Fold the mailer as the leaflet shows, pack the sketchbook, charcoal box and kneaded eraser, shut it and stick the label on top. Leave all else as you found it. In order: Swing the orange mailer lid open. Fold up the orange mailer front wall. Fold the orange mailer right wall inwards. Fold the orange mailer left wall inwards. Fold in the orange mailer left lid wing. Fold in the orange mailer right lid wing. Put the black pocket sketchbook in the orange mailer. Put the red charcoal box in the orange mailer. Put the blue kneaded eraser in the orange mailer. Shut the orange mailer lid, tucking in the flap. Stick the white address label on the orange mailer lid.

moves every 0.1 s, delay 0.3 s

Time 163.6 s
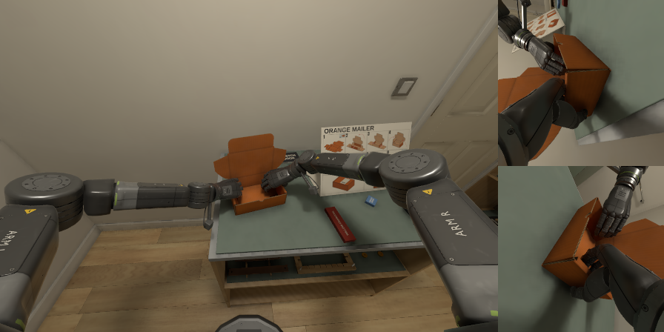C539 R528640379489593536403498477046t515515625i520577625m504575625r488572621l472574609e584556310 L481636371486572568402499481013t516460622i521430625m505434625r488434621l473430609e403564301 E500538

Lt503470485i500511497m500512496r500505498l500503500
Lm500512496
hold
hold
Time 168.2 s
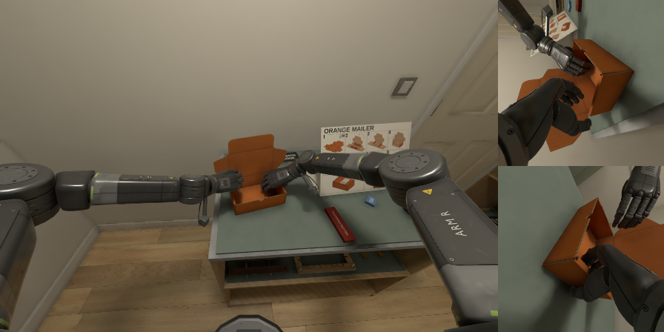C539 R528640379490593536403498477046t514515624i520578625m504575625r488572621l472574609e583556310 L481618366486569571402502478045t515482624i521421625m504424626r488423621l472421609e397555298 E500538

L499487494493486489500i500501500
Rt501506500 L498485496493487489500
L497485497493487489500
Rt501505500i501498501 L497484499494486489500
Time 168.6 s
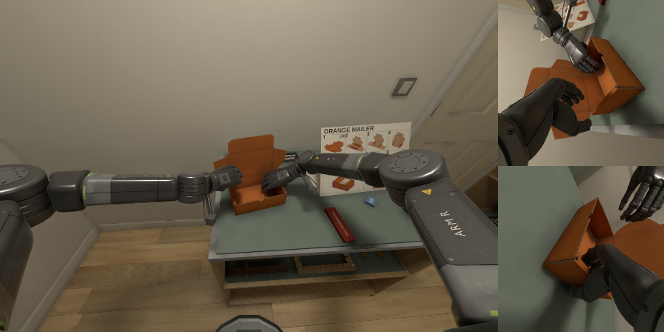C539 R528640379490593536403498477045t515516624i520578625m504574625r488572621l472574609e583556310 L481614363484577562409513461044t515482624i521423625m504424626r488423621l472421609e396556298 E500538

Rt501504500m500501500 L496485501494486489500
L495485502493487490500
Rt501503500i501499500 L495485503493487490500e498494499
L494485504493487489500e499495499
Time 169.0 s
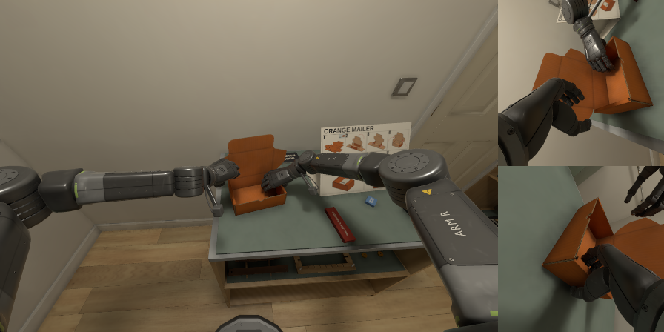C539 R528640379490593536403498477045t514516624i520578625m504574625r488572621l472574609e583556310 L480607361486585551422523441044t515482624i521424625m504424626r488423621l472421609e395556297 E500538

Rt501505499 L494486505493486489500e498496499
Rt501506499i501498500 L493487506494486489500e500497500
Rm500499500 L493487507494487490500
Rt501508500i501497501 L492488508493487489500
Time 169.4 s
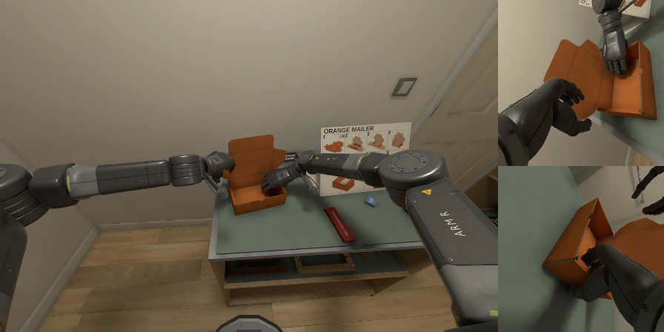C539 R528640379490593536403498477046t515515624i520577625m504575625r488572621l472574609e583556310 L477601363492592538443527423044t515482624i521424625m504424626r488423621l472421609e394554296 E500538

Rt501509499i501496500 L492489509493487489500
Rt501508499 L491491510493486490500
Rt501506499i501497500 L491491511494486490500
Rt501504500i501498501m500501500 L491493511494487489500
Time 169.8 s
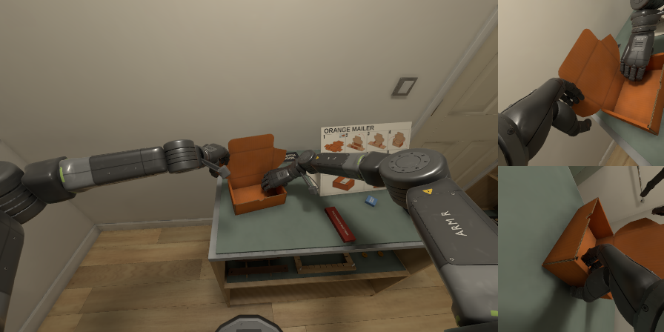C539 R528640379490593536403498477045t515516624i520578625m504574625r488572621l472574609e583556310 L474596366501596528464526411044t515482624i521424625m504424626r488423621l472421609e393553295 E500538

L490496511493487489500
Rt501504500 L489498511493486490500
L490501511494486490500
L490504510494487489500
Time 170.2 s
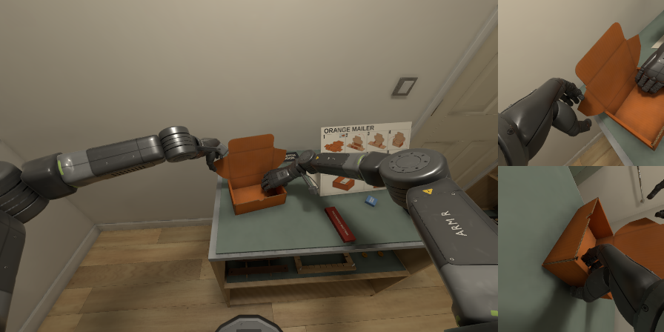C539 R528640379490593536403498477046t515515624i520577625m504575625r488572621l472574609e583556310 L471593370512597519487520403044t515482624i521424625m504424626r488423621l472421609e394553296 E500538

L490508508494487489500e499504499
L490510505493486489500
L492511503493486489500
L494513501494488490500
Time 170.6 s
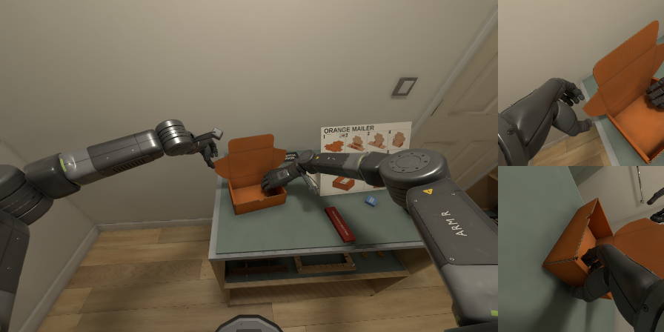C539 R528640379489593536403498477046t515515624i520577625m504575625r488572621l472574609e583556310 L467594374523596514507512401044t515482624i521424625m504424626r488423621l472421609e394555296 E500538

L499516499497493494500
L503518497
L506519496
L507517496
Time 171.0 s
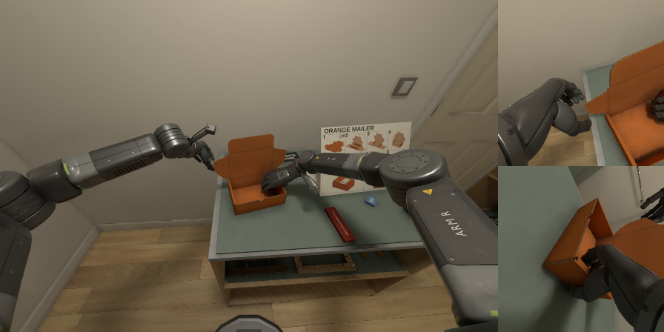C539 R528640379489593536403498477046t515515624i520577625m504575625r488572621l472574609e583556310 L465600375536593510527500404044t515482624i521424625m504424626r488423621l472421609e393558295 E500538

L507513490501499501500
L506506483503499501500
L506503479504498501500e494500495
L507504479504498501500e497502497
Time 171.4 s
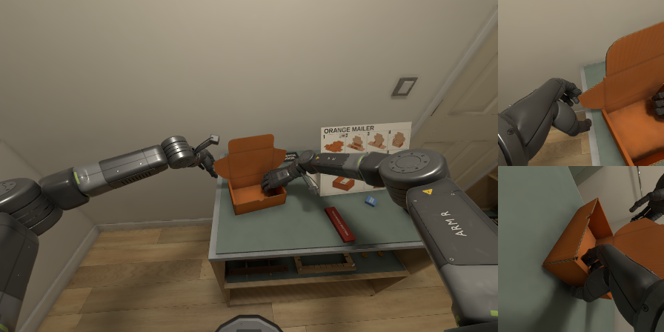C539 R528640379489593536403498477046t515515624i520577625m504575625r488572621l472574609e583556310 L467608372536593511528501404044t515482624i521424625m504424626r488423621l472421609e394563295 E500538

L510505481505498502500e500506499
L513507482507497502500
L517506484509496502500i500503500
L520505488510496502500i500504500
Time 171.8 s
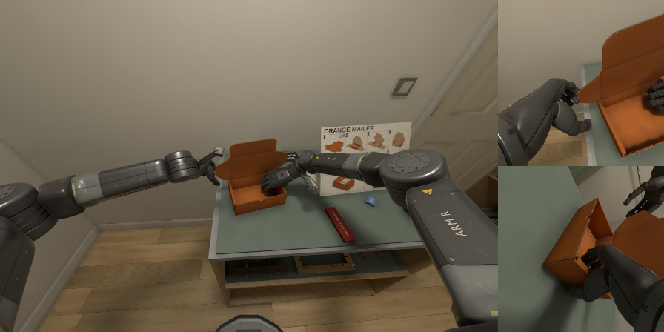C539 R528640379489593536403498477046t515515624i520577625m504575625r488572621l472574609e584556310 L470610364533592519531508405045t515482624i521421625m504424626r488423621l472421609e392565293 E500538

L521503493510497501500
L522501498510497501500i500504500
L522500503509497500500
L521500507508497500500i501503500e522508512
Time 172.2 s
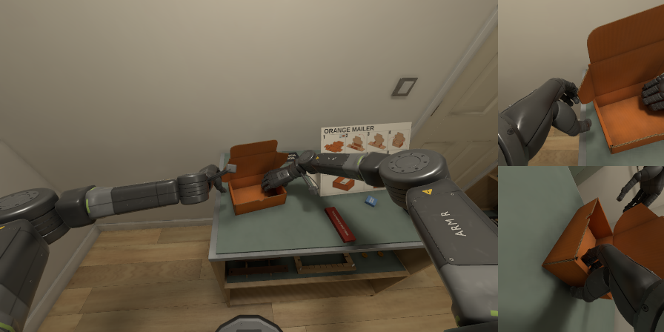C539 R528640379489593536403498477046t515515624i520577625m504575625r488572621l472574609e584556310 L476612360530590532536521409044t515482624i521423625m504424626r488423621l472421609e396569295 E500538

L519500511508497499500e521507511
L518500513508497498500i501501500e520508509
L516501515507497497500i501500500e518508507
L513501516506498497500i501499500
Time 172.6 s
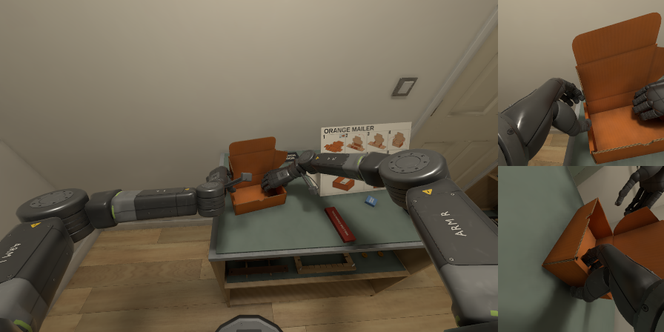C539 R528640379489593536403498477046t515515624i520577625m504575625r488572621l472574609e583556310 L485612362527585545540533414043t515482624i521426625m504424626r488423621l472421609e404574300 E500538

L510502517505498497500i501498500
L507502519504498498500
L504503520i500497500
L501503517
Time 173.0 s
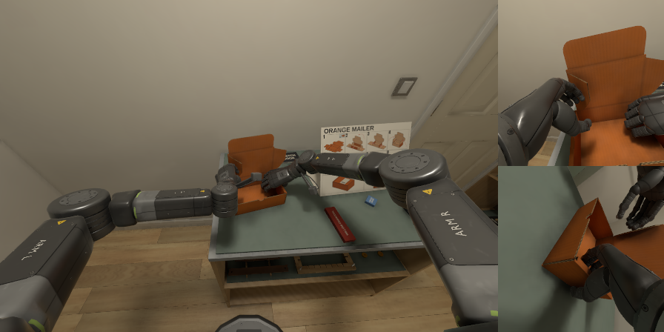C539 R528640379489593536403498477046t515515624i520577625m504575625r488572621l472574609e583556310 L491613370529578556546540420043t515483624i521426625m504424626r488423621l472421609e413578303 E500538

L498500500499501500500i500497500e497496500
L495496481497502501500i500499500e490494498
L491493473496502502500e484494495
L487493474495502502500e482493494
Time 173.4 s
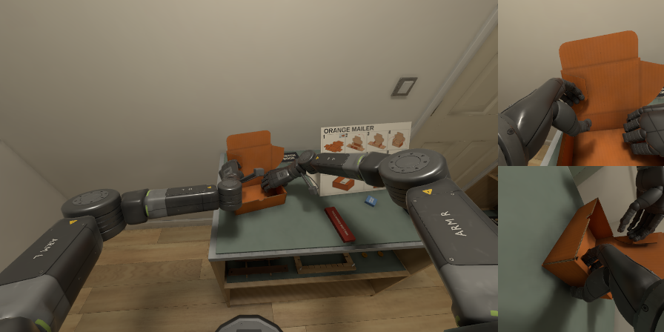C539 R528640379489593536403498477046t515515624i520577625m504575625r488572621l472574609e583556310 L493613376529577557547541422043t515483624i521424625m504425626r488423621l472421609e416579304 E500538

L482492478494502502500e478490492
L477493480494503502500e475489489
L473490483494503503500
L473490487495502503500
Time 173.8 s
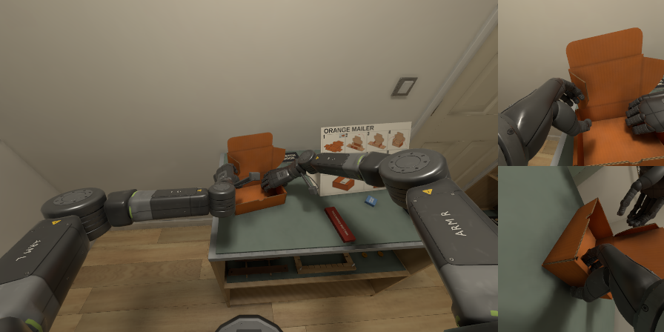C539 R528640379489593536403498477046t515516624i520577625m504575625r488572621l472574609e583556310 L487611365529582550543536417044t515483624i521424625m504424626r488423621l472421609e408575302 E500538

L483493493497501502500
L494497497
hold
hold
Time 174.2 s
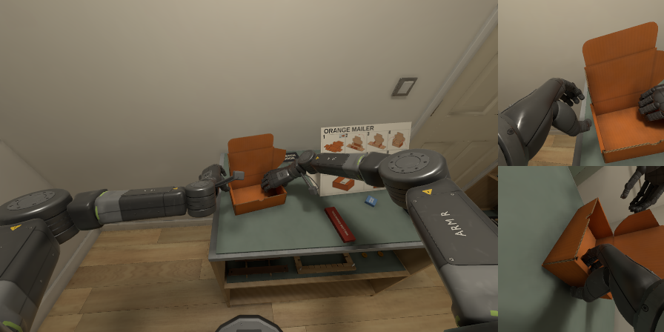C539 R528640379489593536403498477046t515515624i520577625m504575625r488572621l472574609e584556310 L478608359527586544539532414044t515483624i521423625m504424626r488423621l472421609e398571296 E500538

hold
R500494497e505494498 L502501495500507504500
R500479496e510485497 L505502489501513509500
R500466497t500504500i500498500m500498500r500498500l500498500e510475496 L507501486501516511500
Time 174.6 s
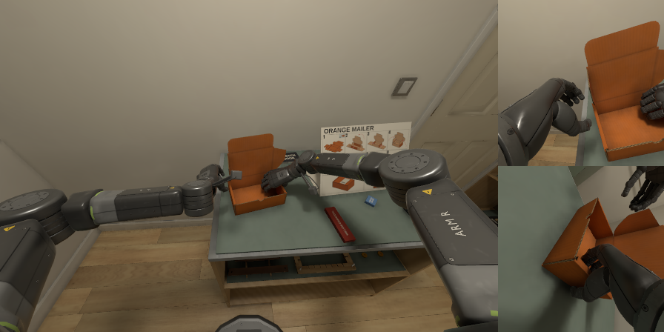C539 R528640379489593536403498477046t515515624i520577625m504575625r488572621l472574609e583556310 L477607359527586544539532414044t515483624i521423625m504424626r488423621l472421609e397571296 E500538

R501463496t500499500i500500499m500501500r500505500l500505500e508474496 L509500486501516511500
R501465496i500501500e508481496 L510501488501516510500
R500478497i500501500 L507502493500510506500
hold
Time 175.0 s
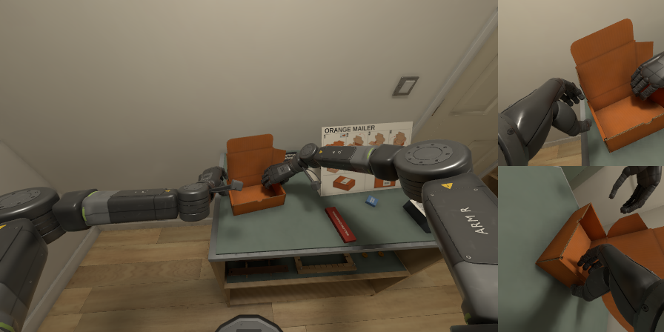C540 R528631377491593536403500477041t515519624i521575626m504574625r488571621l472573609e587550308 L480608354524589539518536408044t515483624i521423625m504424626r488423621l472421609e396568294 E500538

hold
hold
hold
R501491498 L502499496501503502500
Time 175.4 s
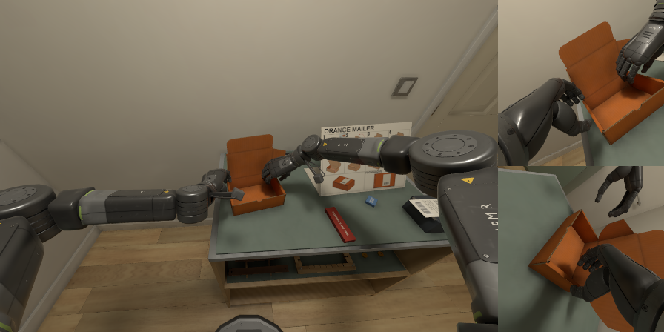C540 R528624377491593536403500477044t515517624i521576625m504576625r488577621l472579609e589545307 L482609352521590537504537407044t515483624i521423625m504424626r488423621l472421609e395566295 E500538

R502485498501501501500 L505500494501508504500
R505485498503504506500 L509501494501512507500
R508488498506506512500 L513502495501514509500
R511490499507508515500 L516502497501516511500
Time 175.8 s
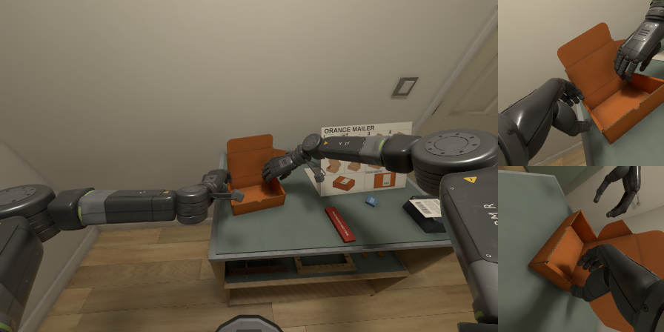C540 R529620376491592537403499477044t515517624i521576625m504576625r488577621l472579609e591543306 L483609351521591537498538407044t515483624i521423625m504424626r488423621l472421609e395566294 E500538

R510491500507509516500 L516502500501516511500
R509491501506510515500 L514502502501516510500e509485508
R509490501505510515500 L513502503501516510500
R509490501505510515500 L513502505501516510500
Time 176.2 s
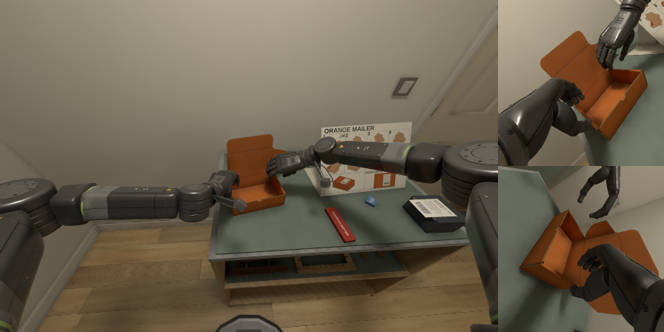C540 R532616377480587546402484486044t515517624i521576625m504576625r488577621l472579609e600546301 L488611350516593534475537411044t515483624i521423625m504424626r488423621l472421609e396564296 E500538

R509491501505511515500 L513502506501516510500
R509491501504512515500 L512503507501516511500
R508491502503512515500 L512503507501516511500
R508491503501512514500 L511503508501516510500
